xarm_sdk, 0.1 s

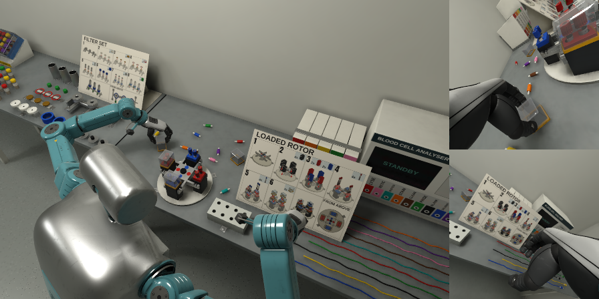R 399 -371 311, 0 0 -100, 100 0 0, 51, tips 15 14 124, 21 79 125, 4 80 125. L 514 370 56, 1 0 -100, -85 53 -1, 34, tips 15 -22 124, 21 -71 125, 4 -72 125. Base. Camera 2 -539 1092, 48 48 -74, 70 -71 0
right.set_servo_cartesian([399.2, -370.9, 311.3, 180.0, 0.1, 89.9])
right.set_gripper_position(449)
right.move_thumb(15.0, 14.0, 124.3)
right.move_index(21.3, 79.3, 125.0)
right.move_middle(3.7, 80.1, 125.2)
left.set_servo_cartesian([513.9, 370.2, 56.0, -179.6, 0.5, -122.2])
left.set_gripper_position(302)
left.move_thumb(15.0, -22.0, 123.9)
left.move_index(20.9, -70.6, 125.1)
left.move_middle(4.3, -71.6, 124.8)
base.move(0.0, 0.0, 0.0)

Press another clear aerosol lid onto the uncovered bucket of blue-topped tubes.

right.set_servo_cartesian([399.1, -371.0, 311.1, 180.0, 0.1, 89.9])
right.set_gripper_position(448)
right.move_thumb(15.1, 13.9, 124.3)
right.move_index(21.6, 79.6, 125.0)
right.move_middle(3.8, 80.6, 125.2)
left.set_servo_cartesian([514.0, 359.0, 101.0, -179.4, 0.0, -119.7])
left.set_gripper_position(169)
left.move_thumb(18.1, -53.4, 113.9)
left.move_index(20.3, -49.6, 119.1)
left.move_middle(4.5, -60.7, 122.0)
base.move(0.1, 0.1, 0.0)
